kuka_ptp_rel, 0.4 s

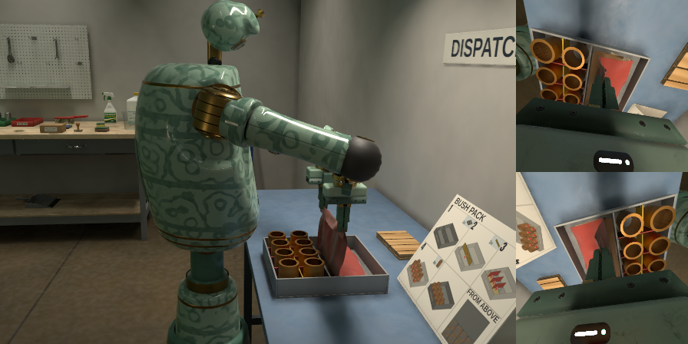R joints 77 29 -96 110 104 -99 23, 373 -88 182, 0 0 -100, -100 0 0, 3. L joints 52 30 -66 113 106 -129 28, 369 113 180, -1 -1 -100, 100 0 -1, 2. Torso joints 481. Base. Camera 10 -1249 634, 11 96 -24, 99 -11 1

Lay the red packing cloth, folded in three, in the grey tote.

R: PTP_REL {A1 -2.01, A2 -1.29, A3 0.74, A4 -6.14, A5 -1.67, A6 1.56, A7 -5.28}
R: GRIP(0.0)
L: PTP_REL {A1 -1.50, A2 -2.29, A3 1.56, A4 -6.21, A5 -4.24, A6 1.84, A7 -6.12}
L: GRIP(0.0)
